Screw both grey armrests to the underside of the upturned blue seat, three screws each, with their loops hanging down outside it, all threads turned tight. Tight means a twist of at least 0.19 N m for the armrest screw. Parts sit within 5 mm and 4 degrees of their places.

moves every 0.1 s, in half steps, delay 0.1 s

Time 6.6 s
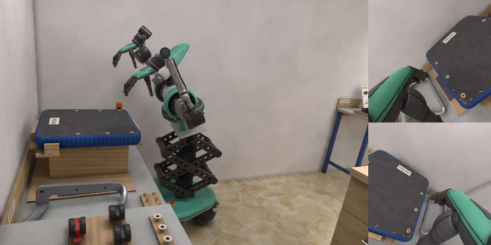C517 R422551665500600499403499475096t515488623i521606624m504606625r487607622l472604602e434540747 L455571575500600500597500525096t515512623i521394624m504394625r487393622l472396602e523594576

hold
R502492501 L502492501
R506478501499500502500e501486498 L503478502499500502500e504482500
R508460502e503470499 L506462501e512462502
R510446503e507456499 L508446502e516446504
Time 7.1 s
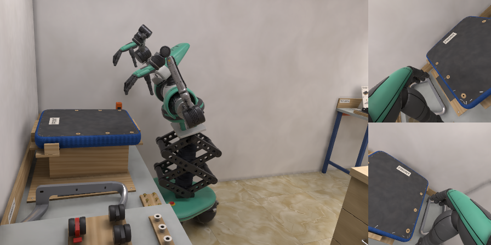C517 R422546665499600499403499475096t515488623i521606624m504606625r487607622l472604602e434537747 L456567575499600500597501525096t515512623i521394624m504394625r487393622l472396602e523590577

R507442504e511454497 L505442503e514438503
R502450501e511456497 L501446503e514442503
R497458498e509458500 L497456501e516448504
R497464498e508458502 L498464499e516454504
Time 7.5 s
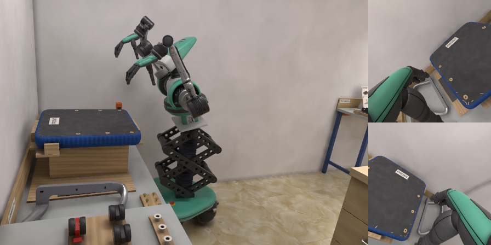C517 R423535665499600499403499475096t515488623i521606624m504606625r487607622l472604602e437528746 L457556575499600500597501525096t515512623i521394624m504394625r487393622l472396602e527578577

R498460499e510456503 L498460499e516452504
R500458500e508458502 L500460500e516450504
R497458501e509458500 L497456501e516446504
R496464500e506462501 L496462500e514450503
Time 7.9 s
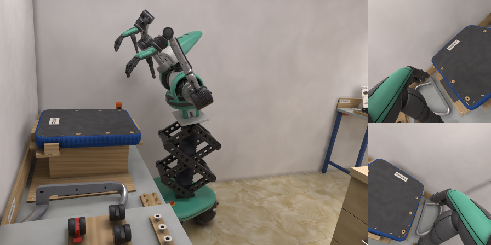C517 R423528665499600499403499475096t515488623i521606624m504606625r487607622l472604602e438521747 L456548575499600500597501525096t515512623i521394624m504394625r487393622l472396602e529570578

R494474499e503466502 L496470500e512458502
R494486499501500498500e498476503 L494486499501500498500e508474502
R496498500
hold
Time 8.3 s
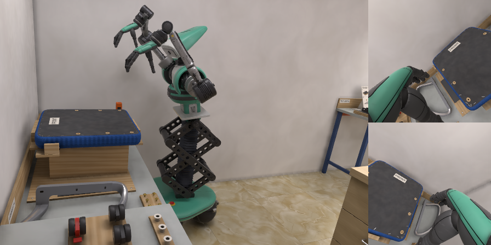C517 R422523665500600499403500475096t515488623i521606624m504606625r487607622l472604602e439514747 L456544575500600500597500525096t515512623i521394624m504394625r487393622l472396602e532561579

hold
hold
hold
B502503501
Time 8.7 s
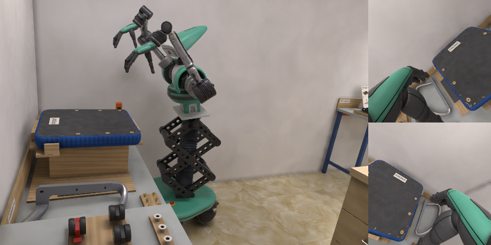C517 R421524665500600499403500475096t515488623i521606624m504606625r487607622l472604602e439514747 L455544575500600500597500525096t515512623i521394624m504394625r487393622l472396602e531561579

B507512505
B515525511
B522538516
B528547520
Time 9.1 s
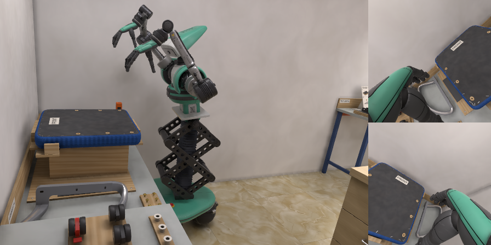C517 R420523654500600498404499473096t515488623i521606624m504606625r487607622l472604602e435514735 L456543565500600500596500528096t515512623i521394624m504394625r487393622l472396602e532561569

B531553522
B531554522
B529551521
B526544519
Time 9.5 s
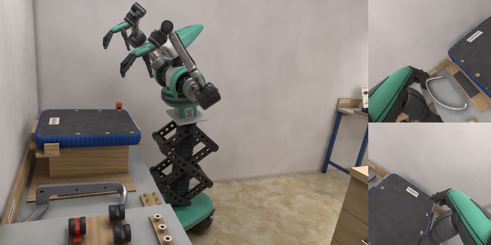C517 R417524621500600499406500467096t515488623i521606624m504606625r487607622l472604602e427514706 L458544535500600501594500533096t515512623i521394624m504394625r487393622l472396602e534561546

B521534515
B513522509
hold
hold
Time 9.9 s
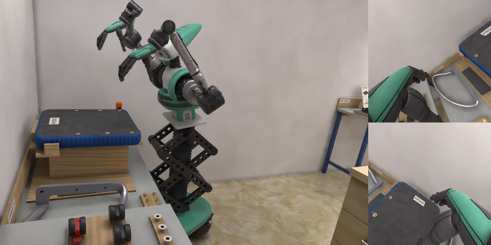C517 R416524606500600500407500464096t515488623i521606624m504606625r487607622l472604602e423514691 L460545520500600501593499536096t515512623i521394624m504394625r487393622l472396602e535561535

hold
L501496507
hold
hold
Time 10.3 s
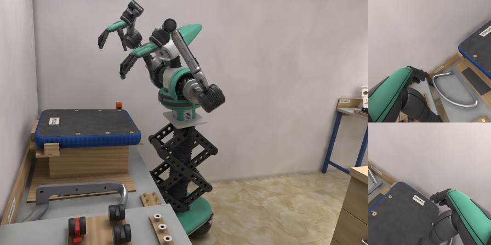C517 R416523609500600499407499464096t515488623i521606624m504606625r487607622l472604602e424514692 L460544523500600500593500536096t515512623i521394624m504394625r487393622l472396602e536561536

hold
hold
hold
hold
